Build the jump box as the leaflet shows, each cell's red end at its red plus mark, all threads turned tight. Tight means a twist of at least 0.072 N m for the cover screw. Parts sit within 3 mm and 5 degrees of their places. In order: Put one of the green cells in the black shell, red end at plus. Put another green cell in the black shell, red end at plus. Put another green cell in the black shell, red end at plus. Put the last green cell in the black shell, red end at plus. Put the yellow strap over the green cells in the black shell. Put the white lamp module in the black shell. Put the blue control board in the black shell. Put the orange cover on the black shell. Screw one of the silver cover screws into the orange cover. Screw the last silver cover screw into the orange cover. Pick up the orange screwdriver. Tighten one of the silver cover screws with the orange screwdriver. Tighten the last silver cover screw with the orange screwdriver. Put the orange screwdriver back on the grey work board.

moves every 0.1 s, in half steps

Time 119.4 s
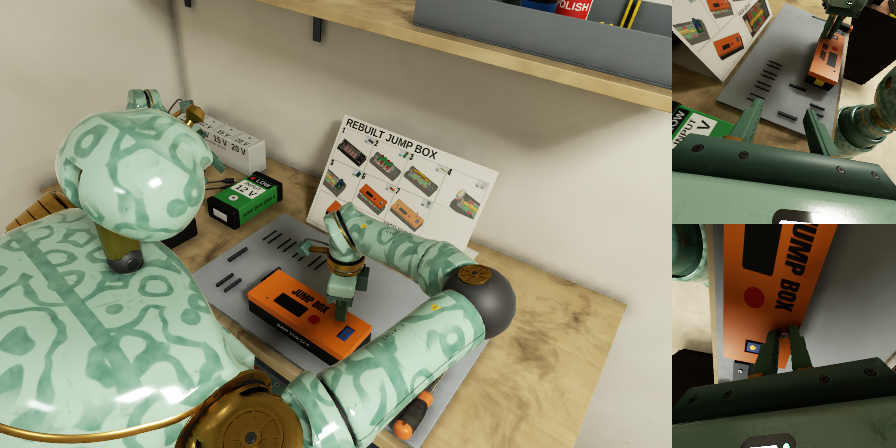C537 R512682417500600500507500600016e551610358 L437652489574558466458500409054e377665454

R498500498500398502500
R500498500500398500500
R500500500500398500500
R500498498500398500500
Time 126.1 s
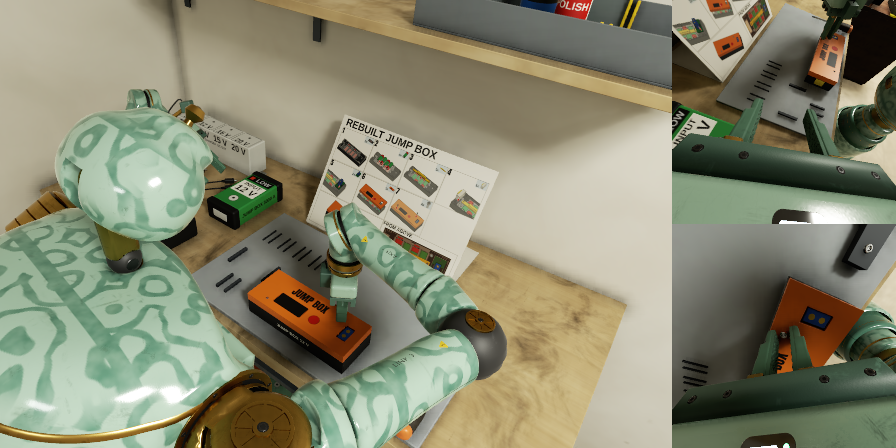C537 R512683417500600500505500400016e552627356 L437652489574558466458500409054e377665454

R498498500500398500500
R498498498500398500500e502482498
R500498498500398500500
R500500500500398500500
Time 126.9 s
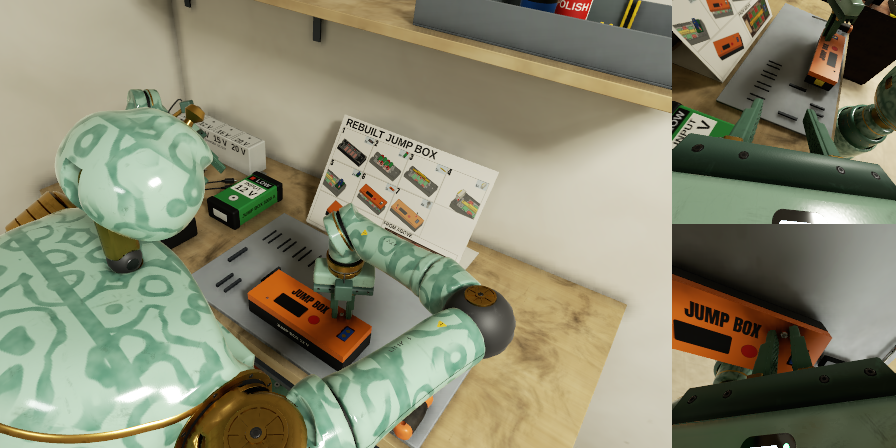C537 R512683417501600501600499495016e552617357 L437652489574558466458500409054e377665454

R498498500498400500500
R498498498500398502500
R500498498500398502500
R502498498500398500500
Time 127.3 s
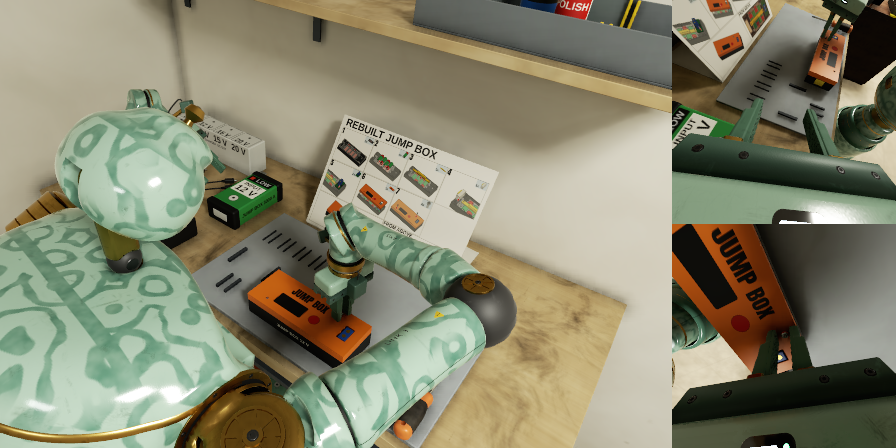C537 R512683417500600501568499573016e551612357 L437652489574558466458500409054e377665454

R500500500500398500500
R498500500500398500500
R500498498498398500500
R500498498498398500500
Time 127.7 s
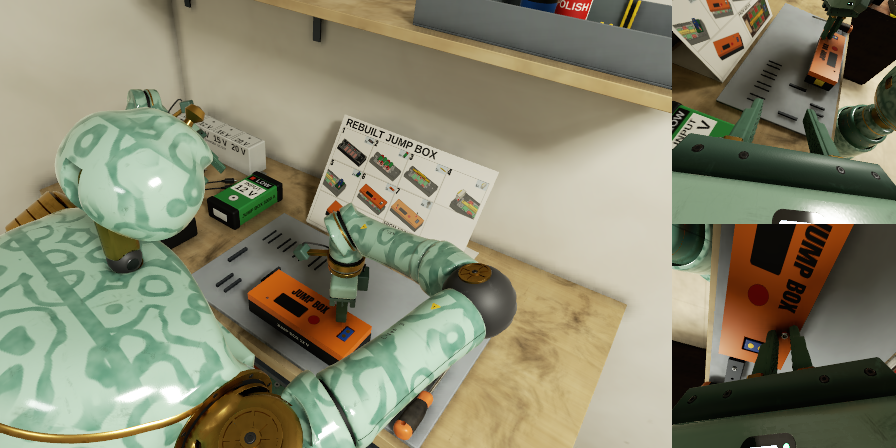C537 R512683417500600500497500600016e550609358 L437652489574558466458500409054e377665454

R500500500500398500500e498494502
R498500500500398500500
R498498498500398502500
R500498498498398500500
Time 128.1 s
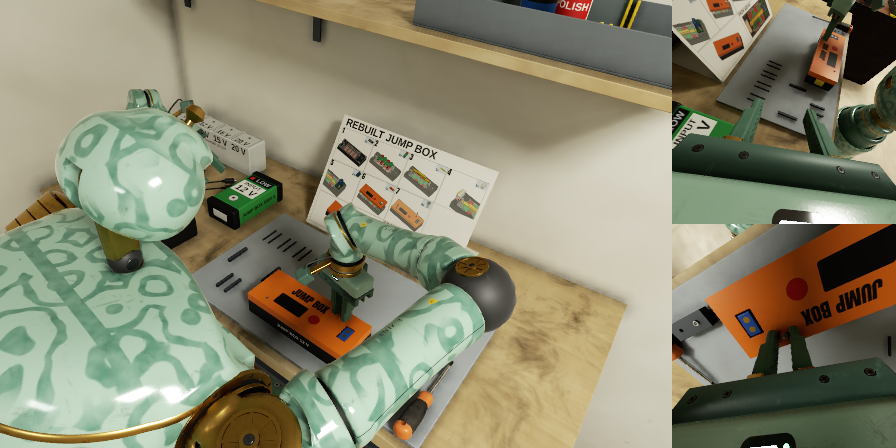C537 R512683417500600500427499569016e550606358 L437652489574558466458500409054e377665454

R500498500498402500500
R498498500500418500500
R500500498500438500484
R500500498500466500500
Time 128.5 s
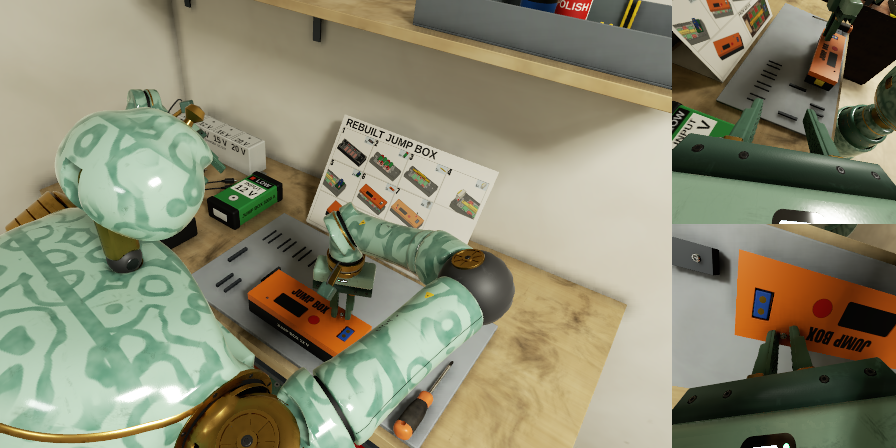C537 R512683417500600500401500513012e549604359 L437652489574558466458500409054e377665454

R500498500500488500500
hold
hold
hold
hold
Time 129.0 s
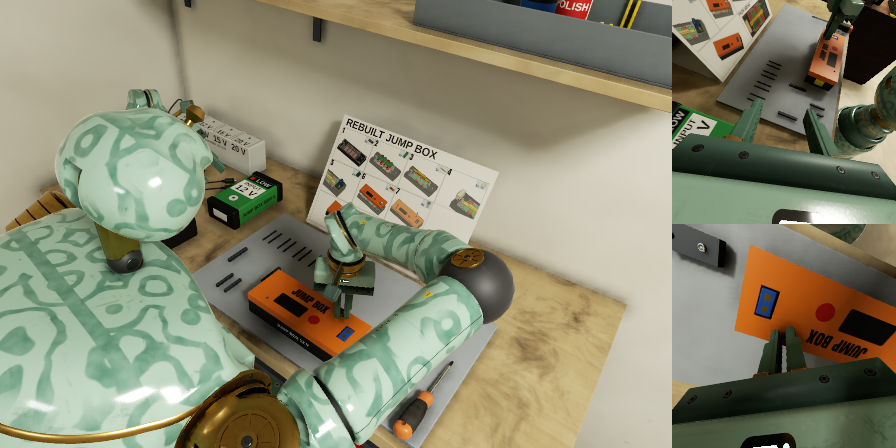C537 R512683417500600500400500507007e548604359 L437652489574558466458500409054e377665454

R498500500500544500500
R498500500500586500500
R500500500502600500500
R500500500502602500500
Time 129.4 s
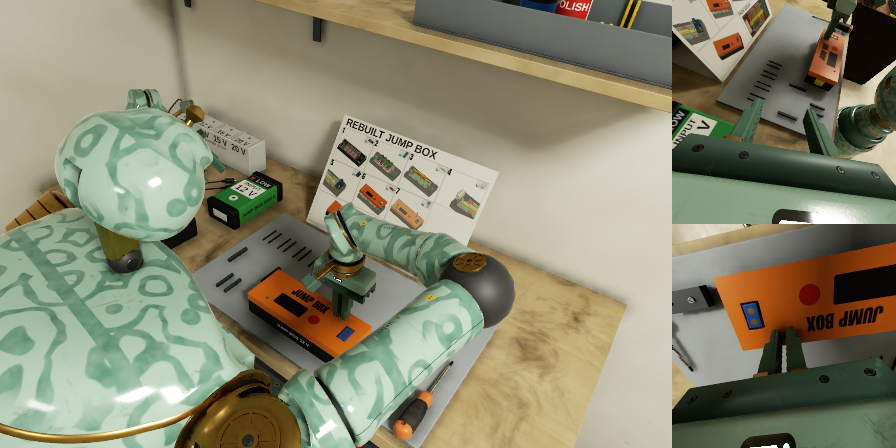C537 R512683417500600500423500563007e549605359 L437652489574558466458500409054e377665454

R500500500502602500500
R500500500500602500500
R500500500500602500500
R500500500500602500500
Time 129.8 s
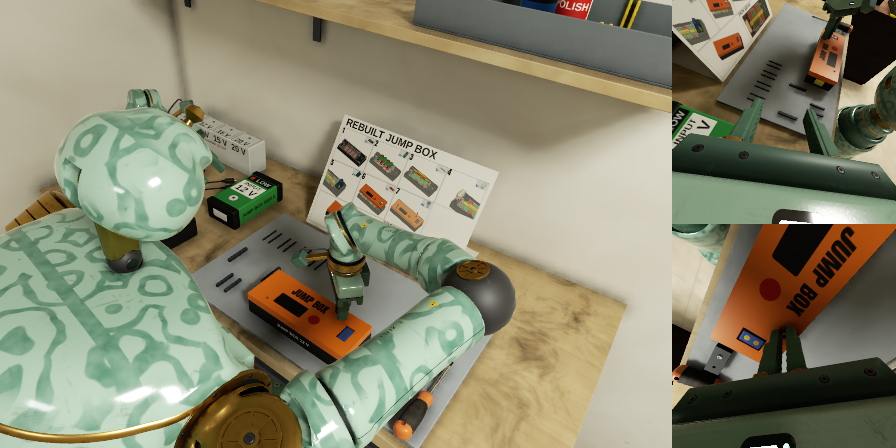C537 R512683417500600500490500599007e550608358 L436652489574558466458500409054e377665454

R500500500500602498500
R500500498502602498500
R500500498502602500500e507522495
R500500498500602500500
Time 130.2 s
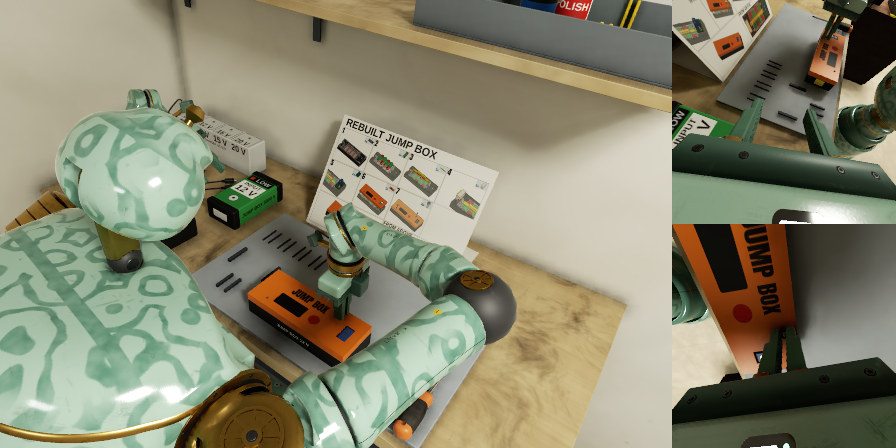C537 R512683417500600501563499578007e551612358 L437652489574558466458500409054e377665454

R500500498500602500500
R500500498500602500500
R498498498500602500500
R498498498500602500500
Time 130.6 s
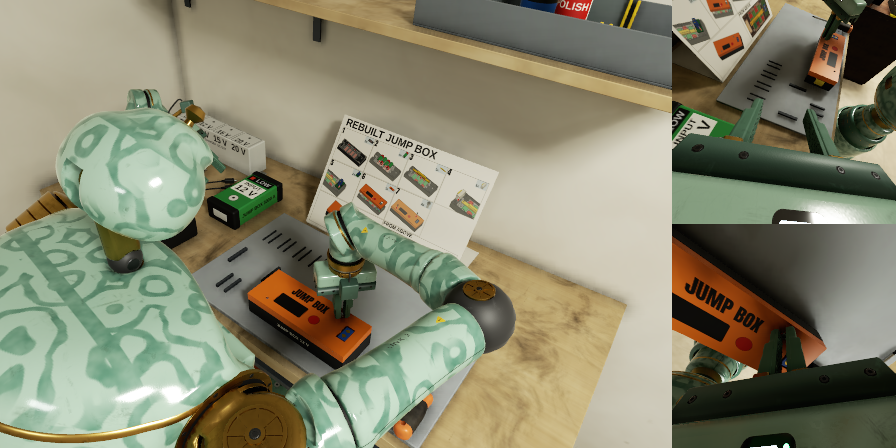C537 R512683417500600500599500511007e552616357 L437652489574558466458500409054e377665454

R498498498500602500500
R498498498500602500500
R498498498500602500500
R498498498500602498500e500530498
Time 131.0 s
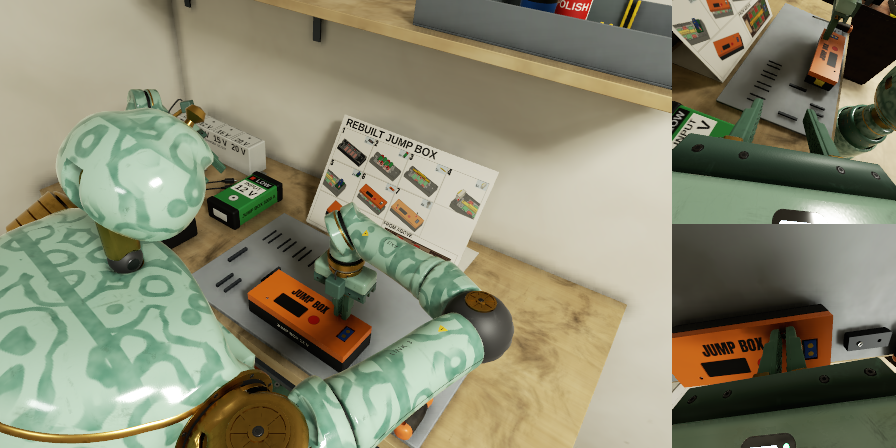C537 R512683417501600500578499437007e552620357 L437652489574558466458500409054e377665454

R498498498502602498500
R496498499502602500500
R496500499502602502500
R496498499502602500500
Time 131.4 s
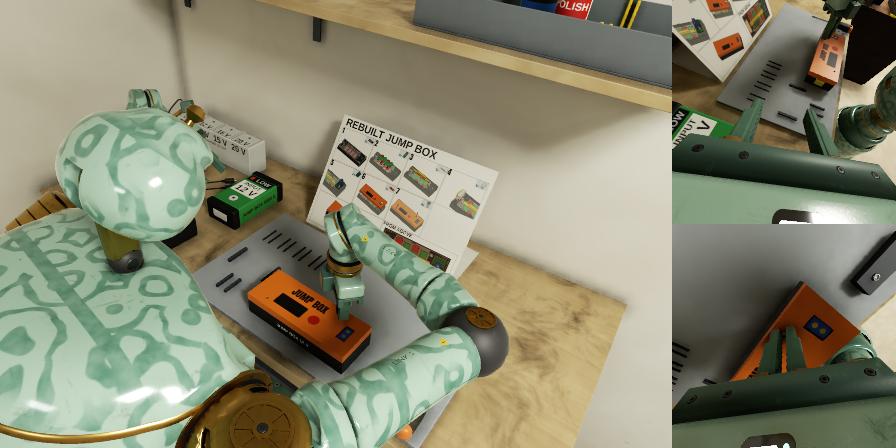C537 R512683417501600500511500401007e552627356 L437652489574558466458500409054e377665454

R496498499500600500500
R496498501502600502500
R498498502502602500500
R498498502502602500500
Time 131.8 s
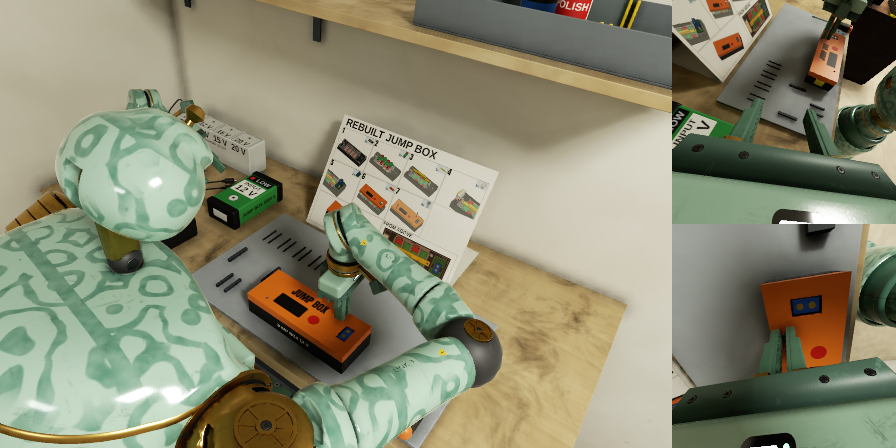C537 R512683417501600499438500421007e552632356 L437652489574558466458500409054e377665454

R498498502502602500500
R498498502502598500500
R496498501502582500500
R496498501502560500510
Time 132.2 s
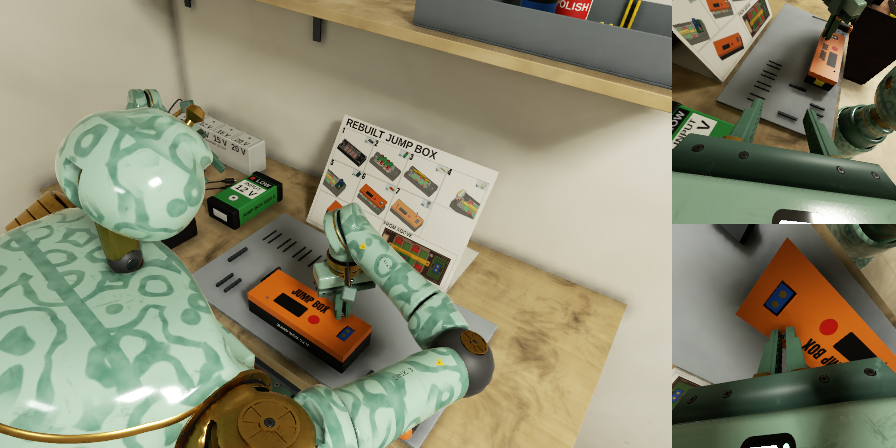C537 R512683417501600499403500478007e550638356 L437652489574558466458500409054e377665454

R498498502502534500509
hold
R498498500502502500500
hold
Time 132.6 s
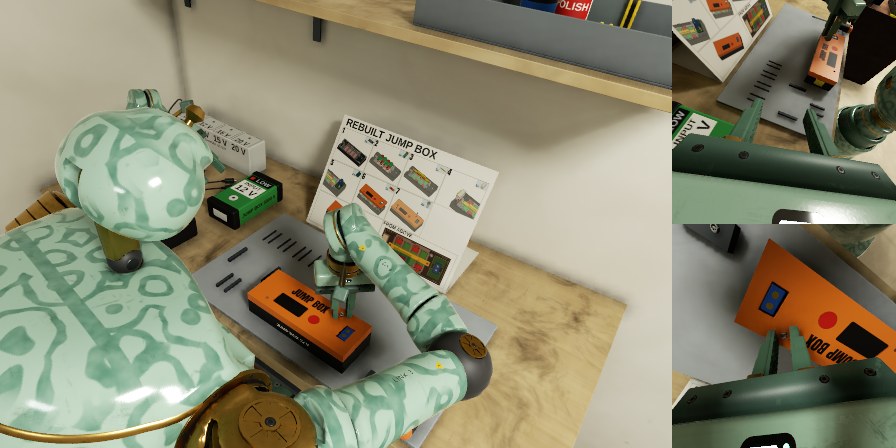C537 R512683417500600500401500488016e550639356 L437652489574558466458500409054e377665454

hold
hold
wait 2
R500500500500456500500
R500500500498414500500
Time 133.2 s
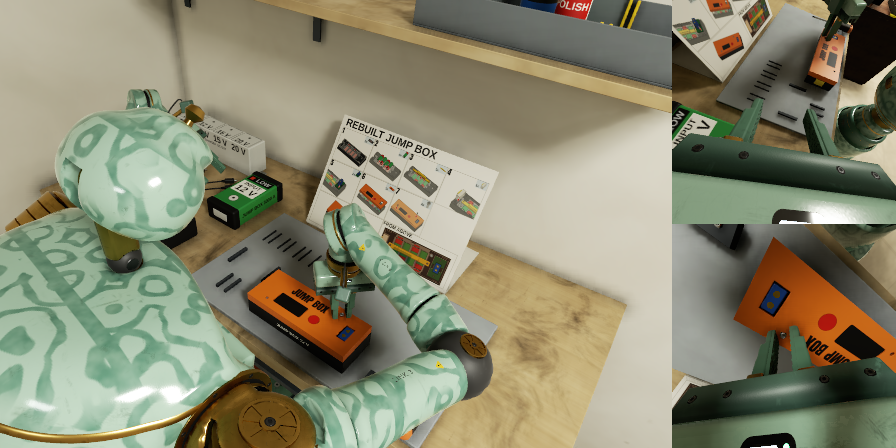C537 R512683417500600500403500475016e550638356 L437652489574558466458500409054e377665454

R500498500498402500500
R498498500500400500500
R498498498500400500500
R500498498498400502500
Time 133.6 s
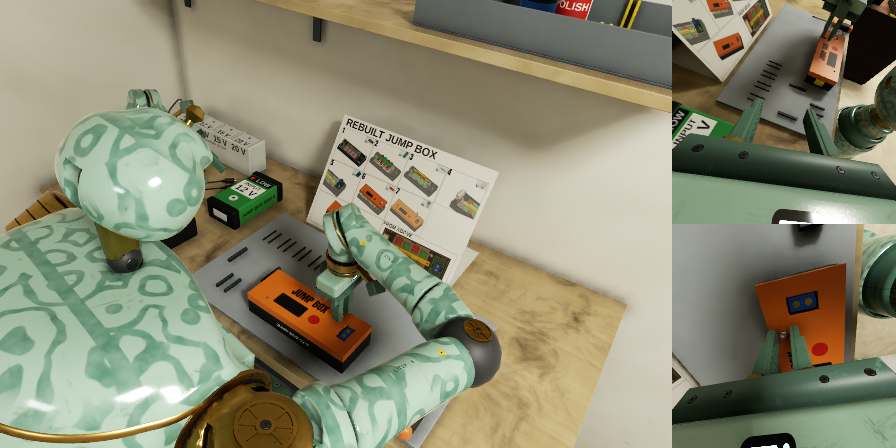C537 R512683417501600500448500415016e552631356 L437652489574558466458500409054e377665454

R500498498498402502500
R500498500500402500500
R500500500500400500500
R500500498500400500500
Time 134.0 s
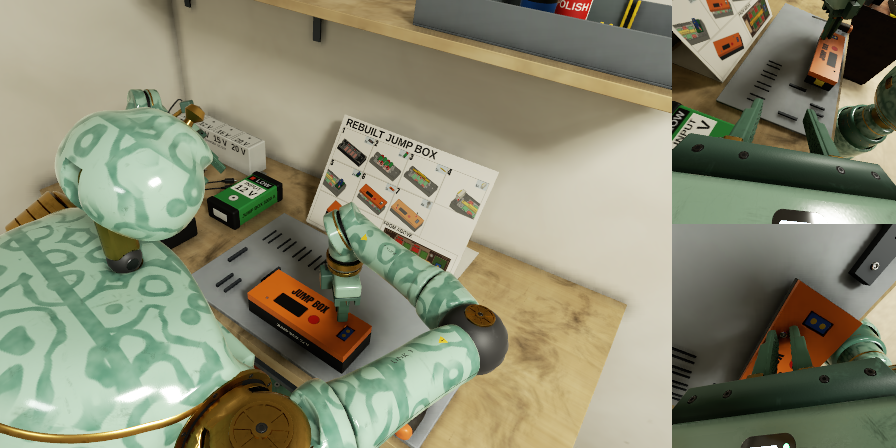C537 R512683417501600500521500402016e552625357 L437652489574558466458500409054e377665454

R500498498500400500500
R500498500500400500500e500484500
R498498500500400500500
R498498500500402500500
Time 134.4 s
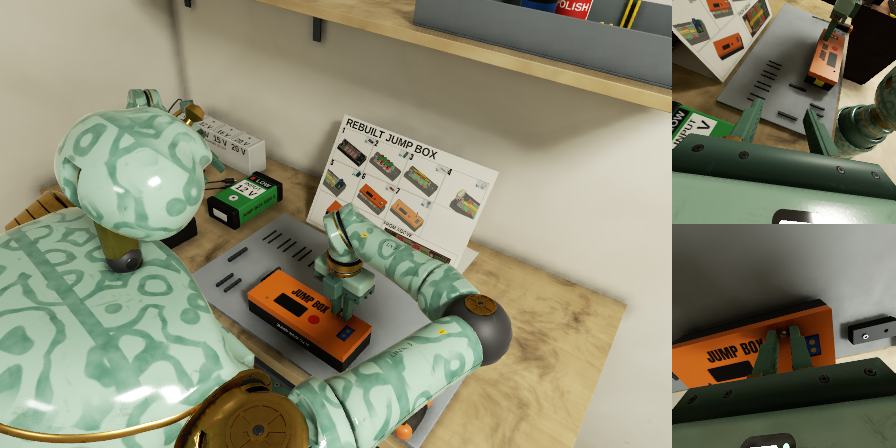C537 R512683417501600500583500444016e552621357 L437652489574558466458500409054e377664454

R500500498500400500500
R500500498498400500500
R500498500498400500500
R500498500500400502500
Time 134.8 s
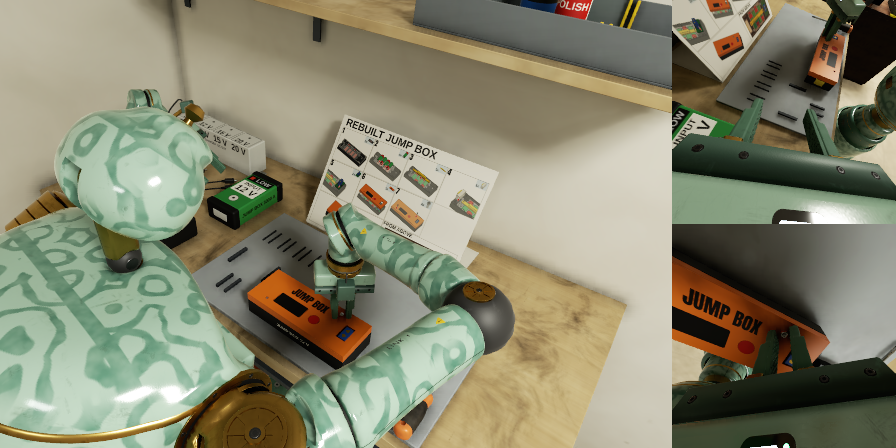C537 R512683417501600500599499517016e552616357 L437652489574558466458500409054e377664454

R500500498500402502500
R500498498500402500500
R498498500500400500500
R498498500500400500500
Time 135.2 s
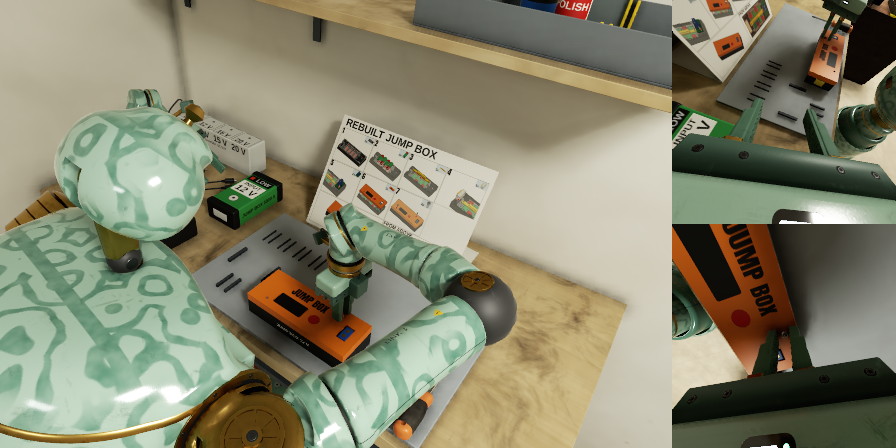C537 R512683417500600501559499580016e551612358 L437652489574558466458500409054e377664454

R500500500500400500500
R500498498498404500500
R500498498498420500500
R500498500500440500484
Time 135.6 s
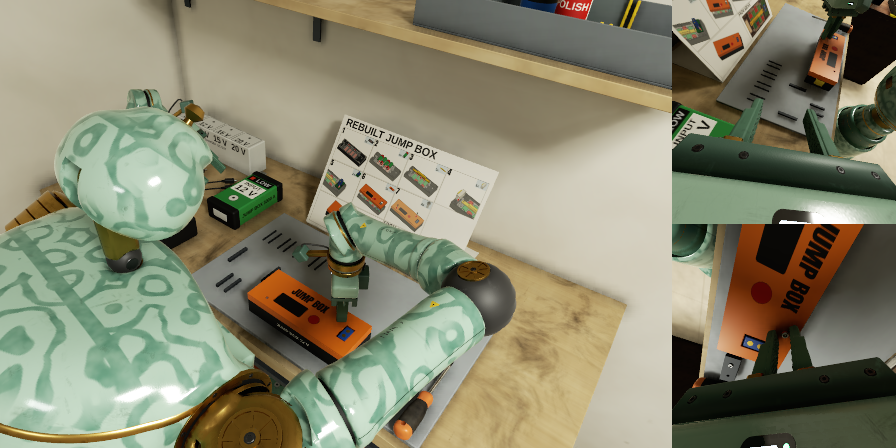C537 R512683417500600500494500600016e550608358 L437652489574558466458500409054e377664454

R500500500500466502500
R500500498500488500500
R500500498500498500500
R500500498500500500500
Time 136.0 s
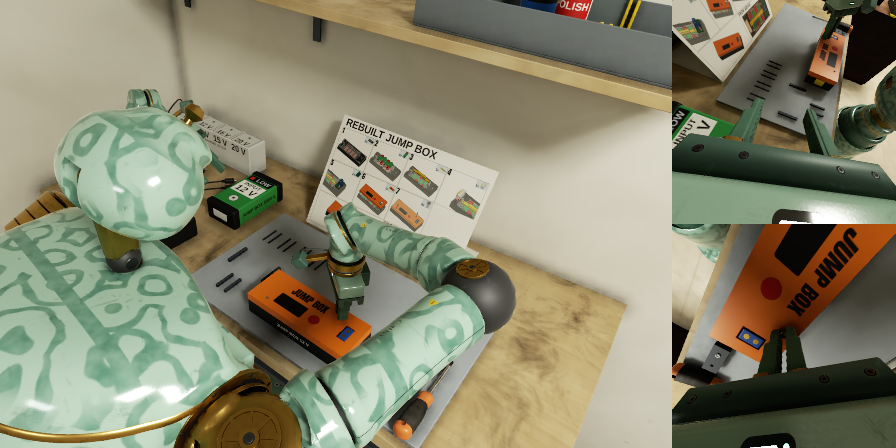C537 R512683417500600500478500598007e550608358 L436652489574558466458500409054e377664454

hold
hold
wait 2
R500500498500546500500
R500500498500590500500e504518499
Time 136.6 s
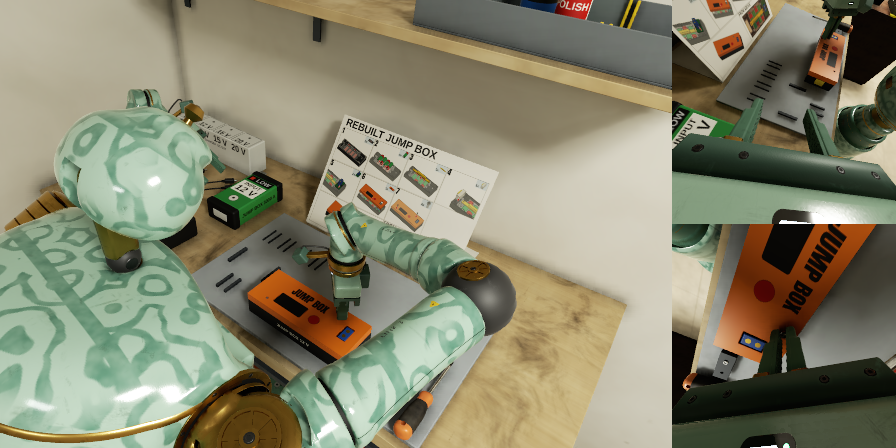C537 R512683417500600500502500600007e550608358 L436652489574558466458500409054e377664454

R500500498500606500500
R500500498500606500500
R498500498500606500500
R498500498500606498500
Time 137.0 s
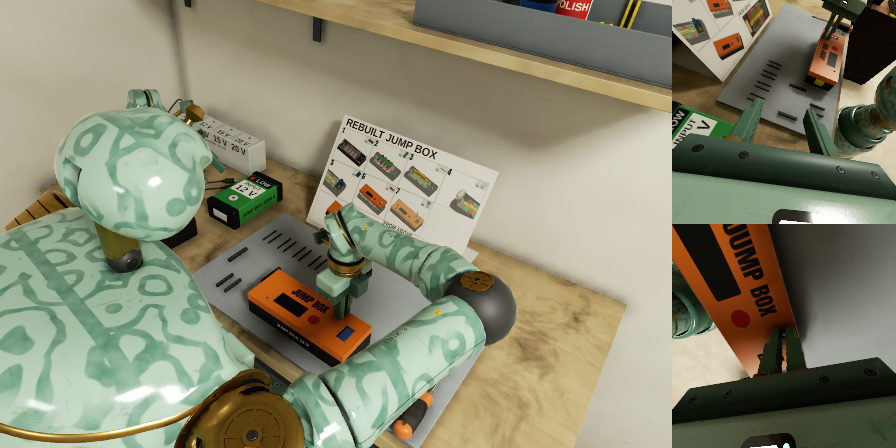C537 R512683417500600500574500568007e551612358 L437652489574558466458500409054e377664454

R498500498500606498500
R498500498502608500500
R498500498502608500500
R498500498500606500500
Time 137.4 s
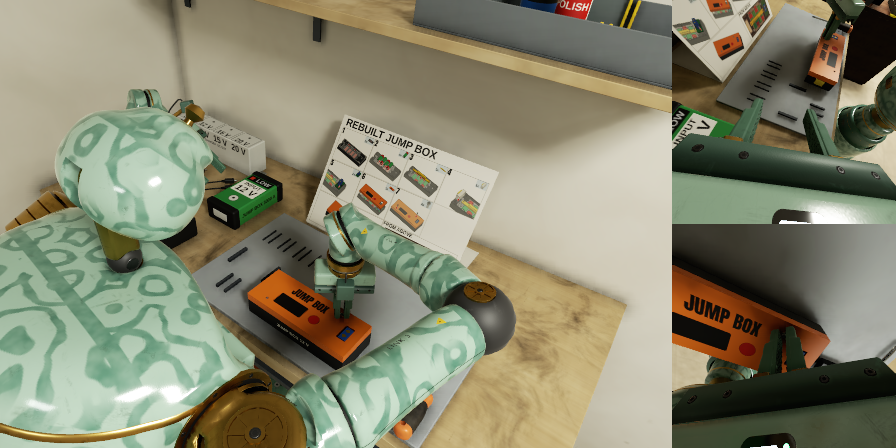C537 R512683417501600501600499492007e552616357 L437652489574558466458500409054e377664454

R498500498500606500500
R498500498500606500500e502530498
R498500498500606500500
R498498500502608500500
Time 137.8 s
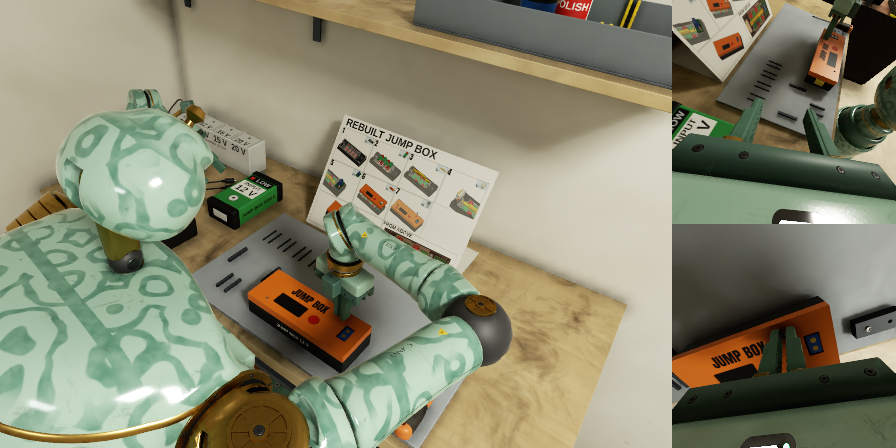C537 R512683417501600500563499422007e552622357 L437652489574558466458500409054e377665454

R498498500502608500500
R498498500502606500500
R498498500502606500500
R498498500502606500500
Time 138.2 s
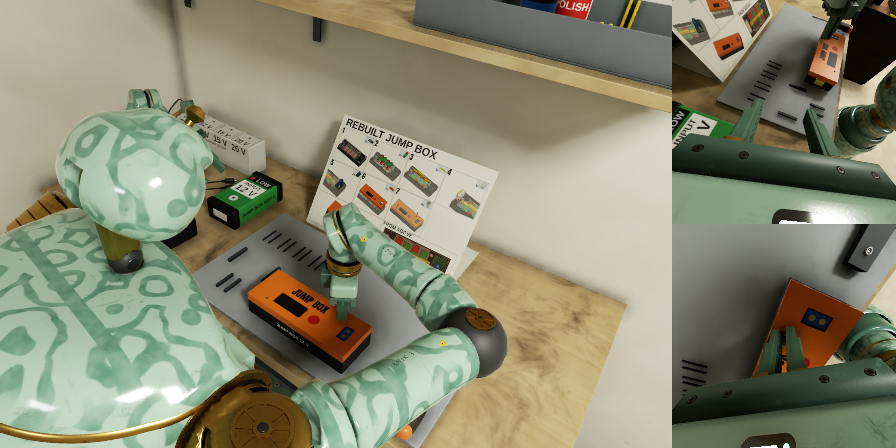C537 R512683417501600500486500401007e552627356 L437652489574558466458500409054e377665454

R498498500502606500500
R498498500502606502500
R498498500502606502500
R498498502502604500500
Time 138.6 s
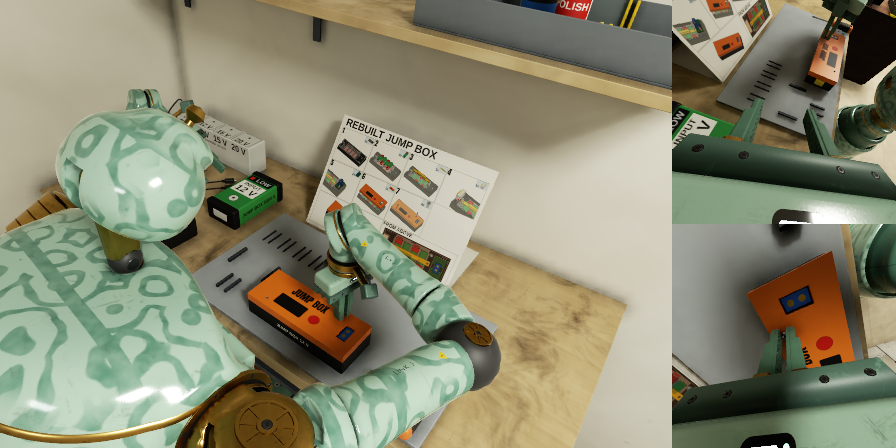C537 R512683417500600500418500442007e551634356 L437652489574558466458500409054e377665454

R498498502500586500500
R498498502502564500510
R498498500502536500509
R498498500500512500500
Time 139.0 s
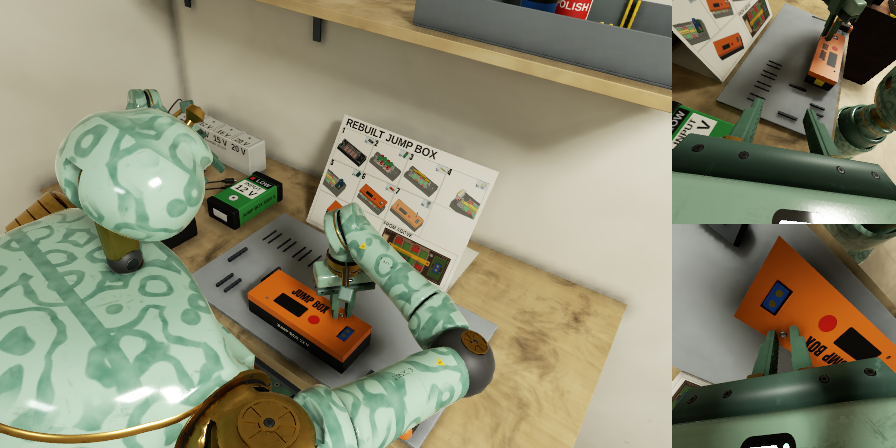C537 R512683417500600500402500479016e550638356 L437652489574558466458500409054e377665454

R500500500500502500500
hold
hold
R498498498
hold
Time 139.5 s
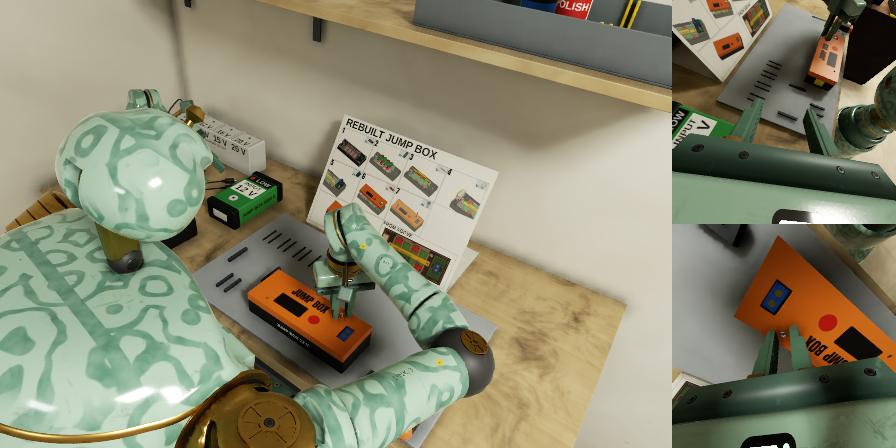C537 R512683417500600500402500480016e550638356 L437652489574558466458500409054e377665454

hold
hold
R500490500
R500480498500498500500
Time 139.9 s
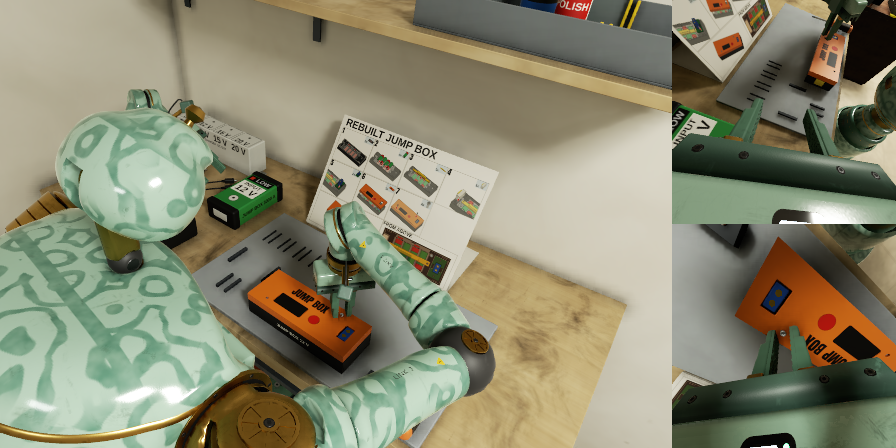C537 R512681417500600500402500479016e551637356 L437652489574558466458500409054e377665454

R503476495500488500500
R506478489500472500500
R510486480500446500500
R515494468498422500506
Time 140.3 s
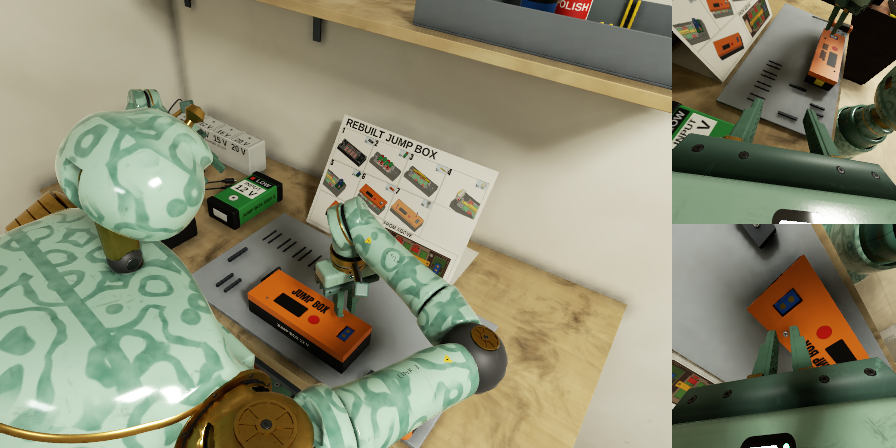C537 R514678414500600500413500450016e553633354 L437652489574558466458500409054e377665454

R518498463498408500500
R520500463500404502500
R520500463500402502500
R520498461498402500500
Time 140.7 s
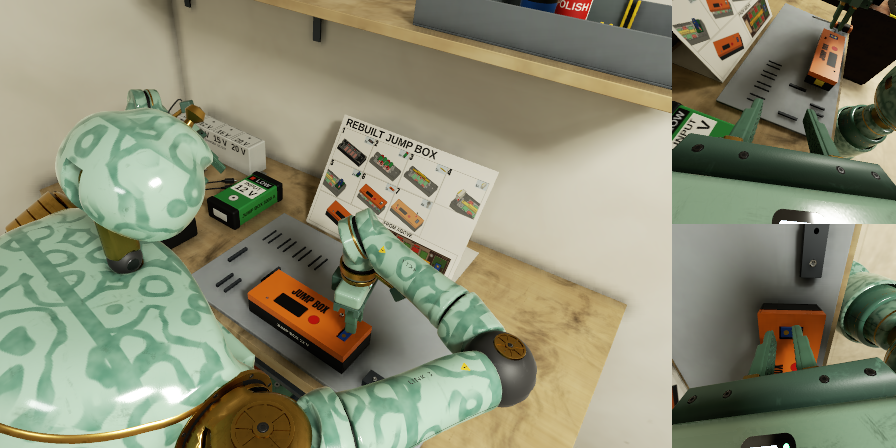C537 R518678406500600500470500405022e558627346 L437652489574558466458500409054e377665454

R520498461498402500500
R520498463500400500500
R520498463500400500500
R520500461498402500500
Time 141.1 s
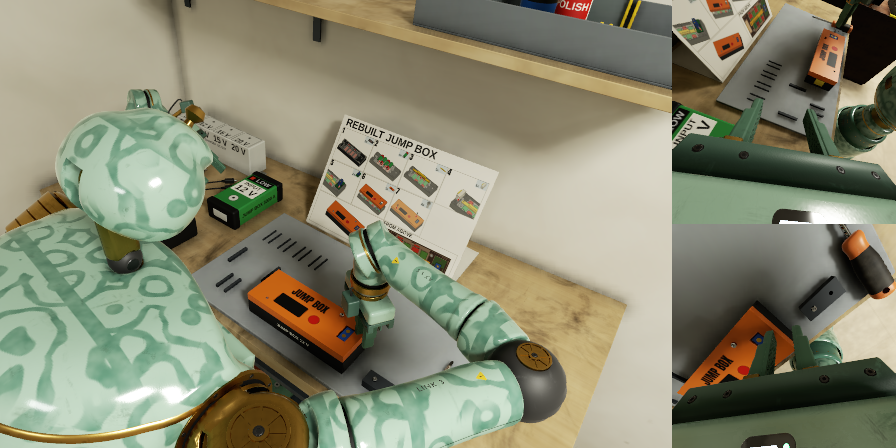C537 R523678397501600500544500410022e562621338 L437652489574558466458500409054e377665454

R520500463498402500500
R520502463500402502500
R518512463500406502500
R515522466500414500500
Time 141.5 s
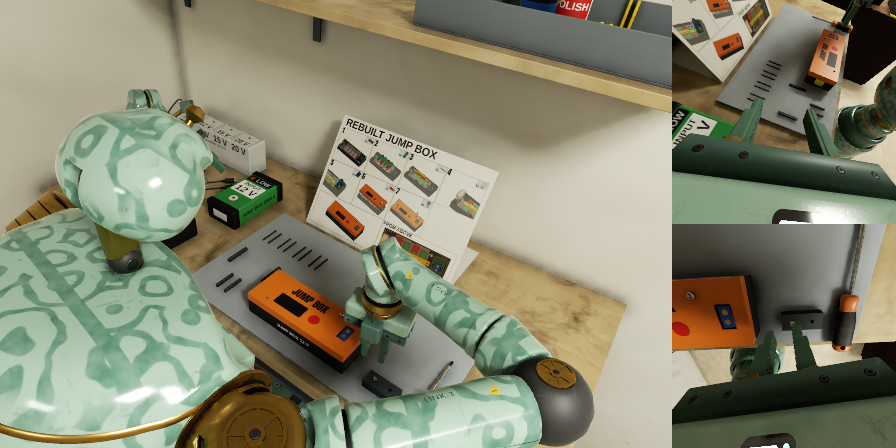C537 R527680389500600500592500462022e565617329 L437652489574558466458500409054e377665454

R511532478500438500500
R507538487500464500500
R504534493500484500500
R501524496
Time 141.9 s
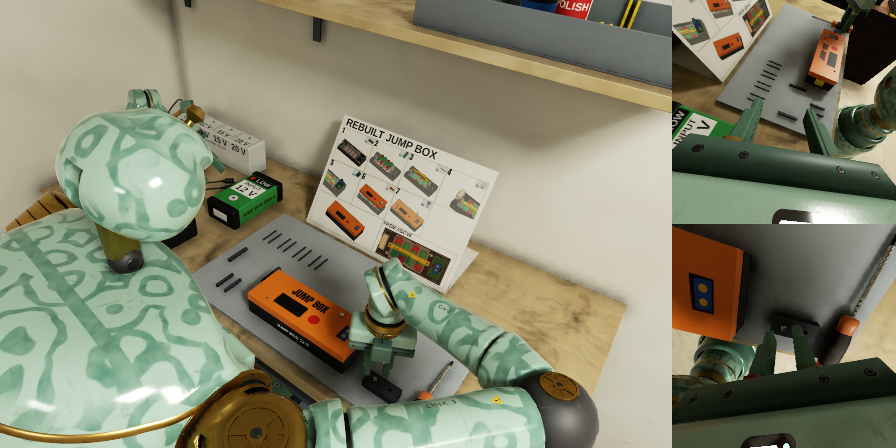C537 R529687387500600500599500486022e566619326 L437652489574558466458500409054e377665454

R500512498
R500502500500500500500
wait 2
R498500500
R498504502
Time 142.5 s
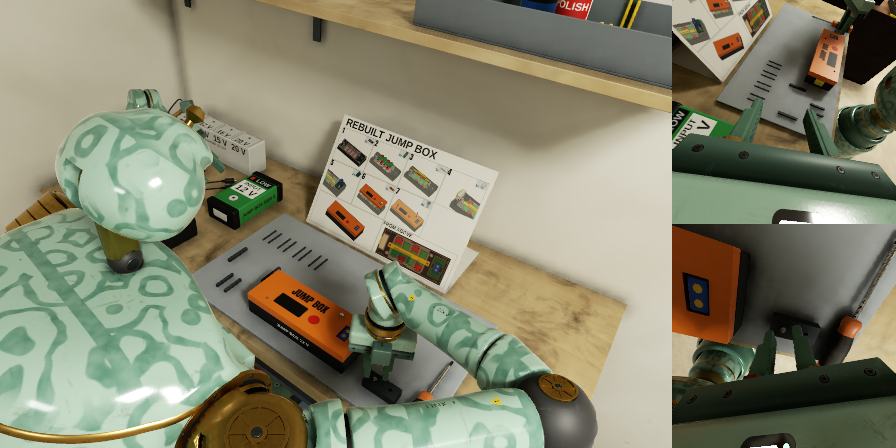C537 R529688387500600500599500486022e566620326 L437652489574558466458500409054e377665454

R498508502498500498500
R498512500
R498514500
R500514498
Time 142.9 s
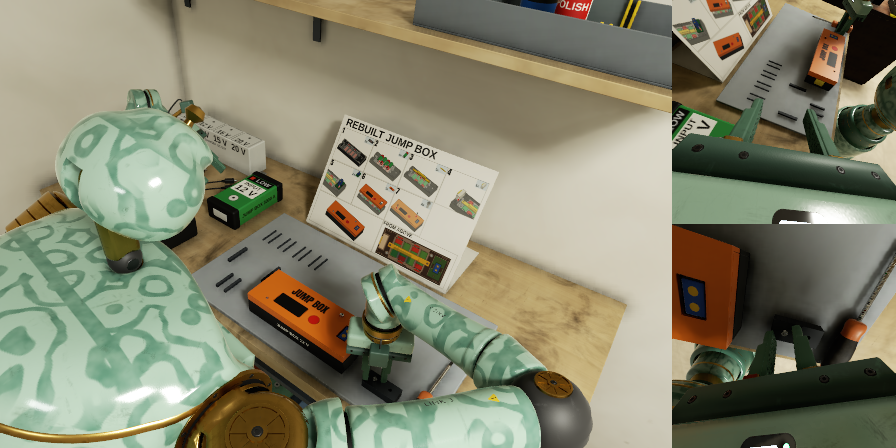C537 R528691387501600500599499486022e565621327 L437652489574558466458500409054e377665454

R500510498
hold
hold
R498500500500500500478
hold
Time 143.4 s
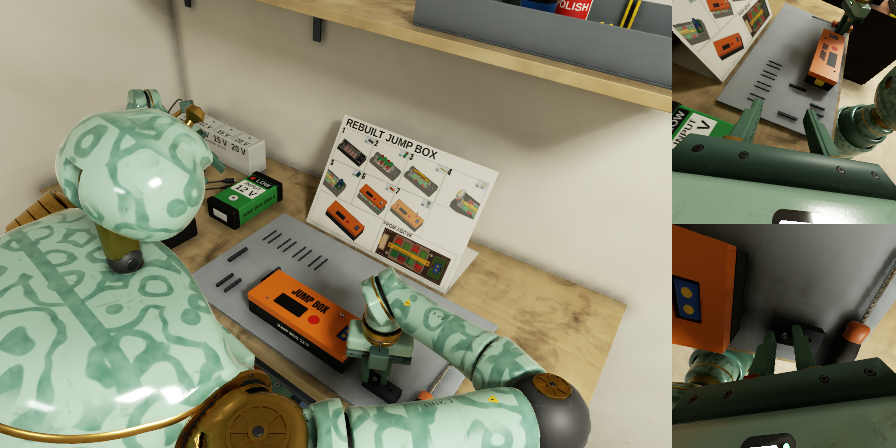C537 R528692387501600500599499486022e565622327 L437652489574558466458500409054e377665454

hold
hold
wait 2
R500494498
R500484498
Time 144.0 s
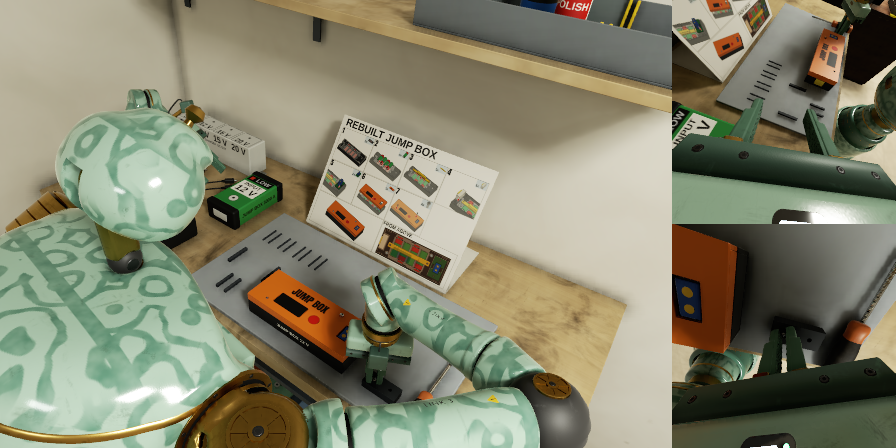C537 R528692387501600500599499486008e565622327 L437652489574558466458500409054e377665454

R500462500
R497442504500496500500
R488432508500482500500
R478436516500462500500
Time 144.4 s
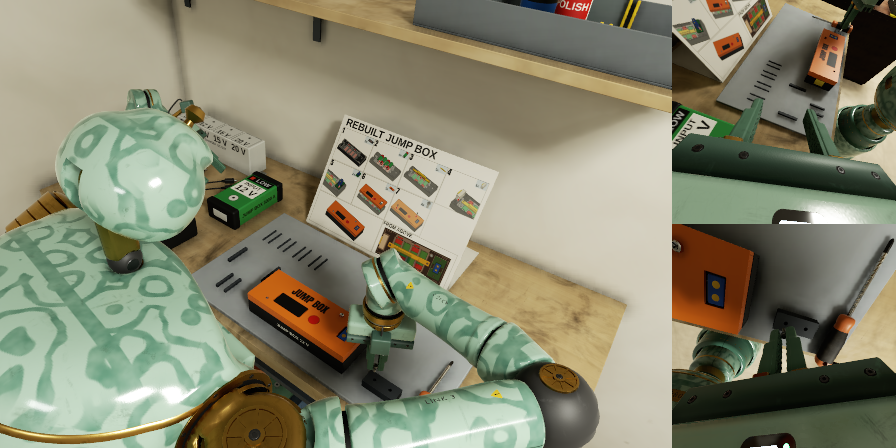C537 R527681388501600500600499492008e565615327 L437652489574558466458500409054e377665454

R463456529498436502500
R449476539498414502500
R443490541500406502500
R441498541500402500500
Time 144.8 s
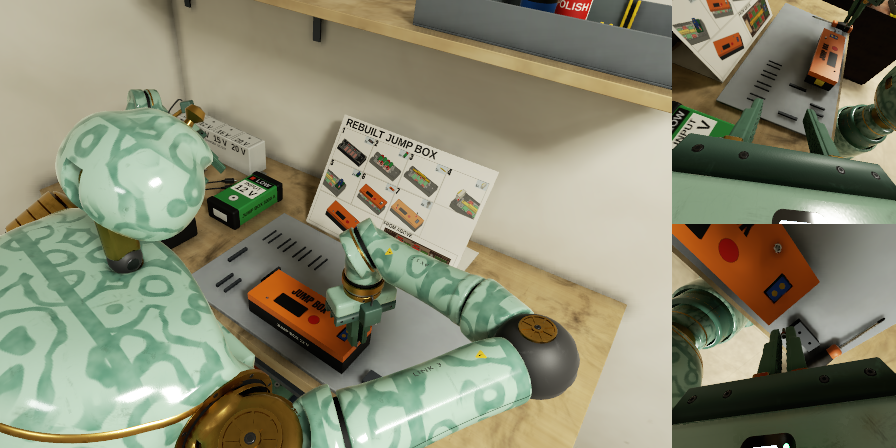C537 R517674396501600499587500549008e561609339 L437652489574558466458500409054e377665454

R443500541500402500500
R442498543500402502500
R442498543500402502500
R440500543502400502500
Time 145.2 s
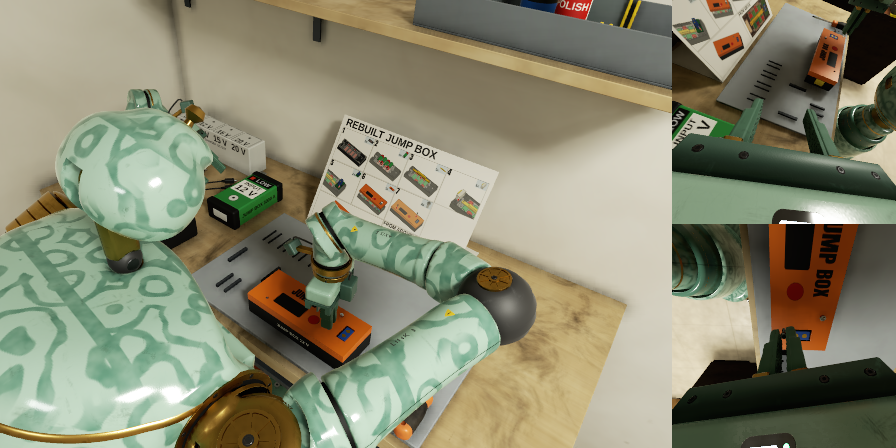C537 R504674405501600499529501596008e552605354 L437652489574558466458500409054e377665454

R441500541502400502500
R443498541500402500500
R442498543500402500500
R442500543500400502500
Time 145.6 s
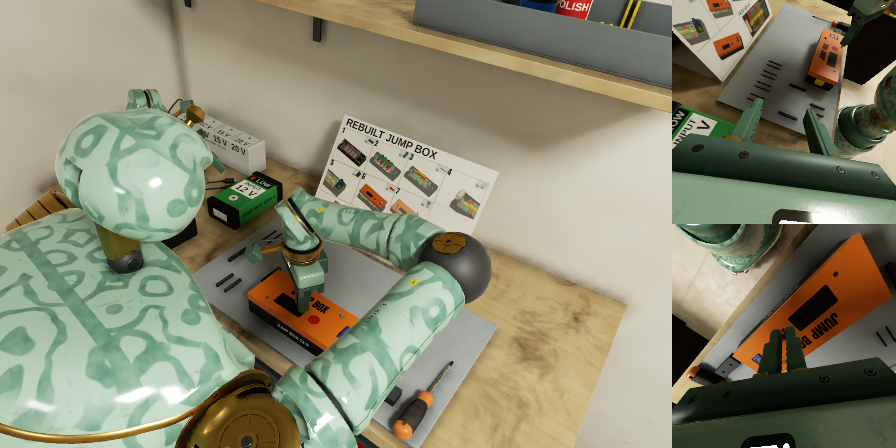C537 R491674415501600499455501589008e541602366 L437652489574558466458500409054e377665454

R442502543500400502500
R443504541502402502500
R447510538502410500500
R454512534502422500500
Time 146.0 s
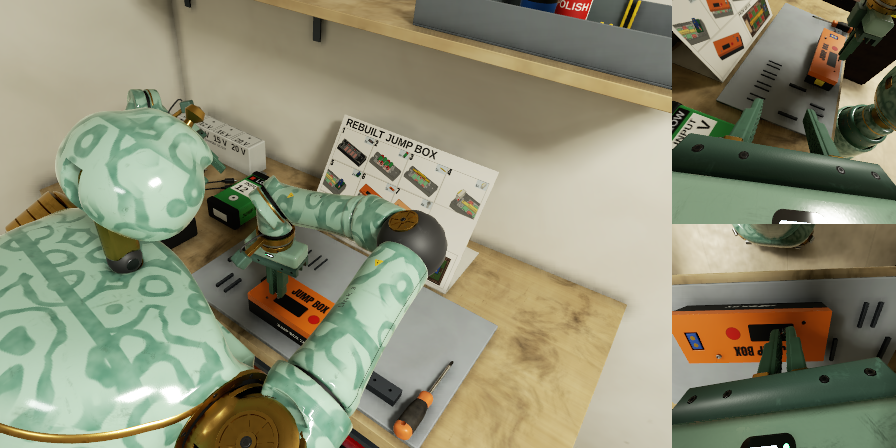C537 R478676424501600500407501536008e529602376 L437652489574558466458500409054e377665454

R469508522500446500500
R483502511500472500500
R493498503502490500500
hold
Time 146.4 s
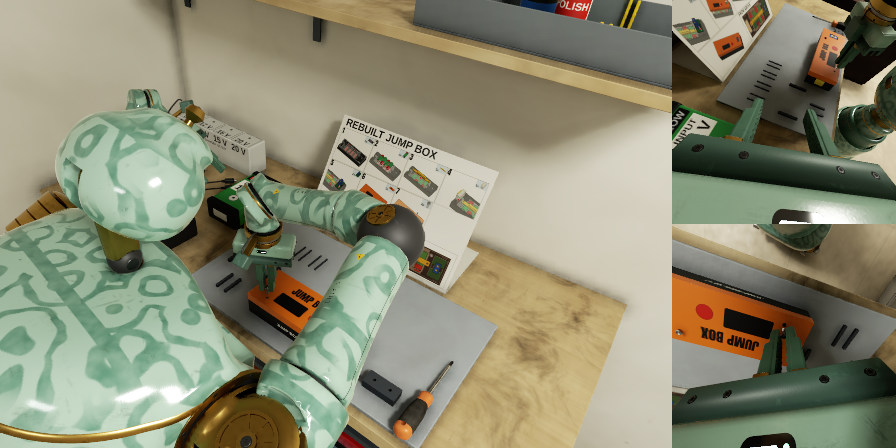C537 R473677427500600500401500510008e524603379 L437652489574558466458500409054e377665454

R500500498500500500500
hold
hold
hold
R498498498500500502500
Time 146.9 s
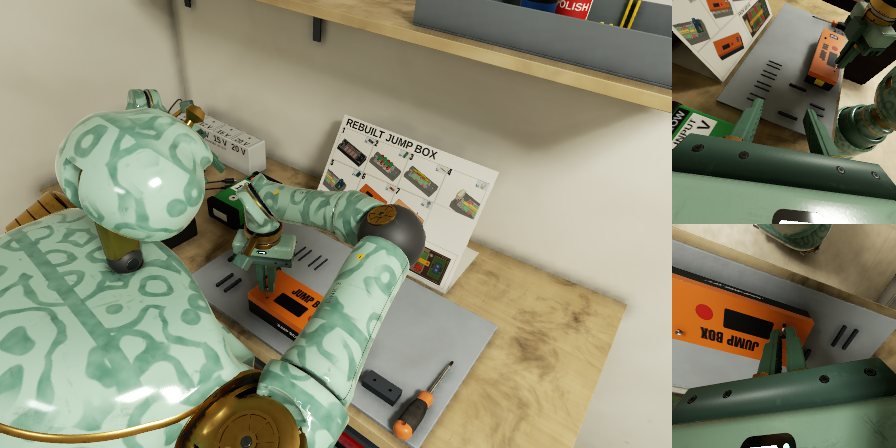C537 R473677427500600500401500510008e524603379 L437652489574558466458500409054e377665454

R498502498e506512499
R498508498500500502500
R498512498
R498514498
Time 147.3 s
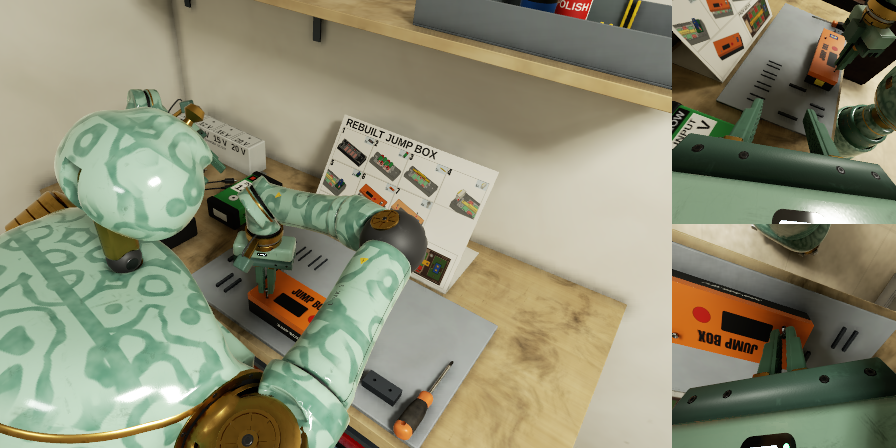C537 R473679427499600500401499510008e525605379 L437652489574558466458500409054e377664454

R498512498
R500510498
hold
hold
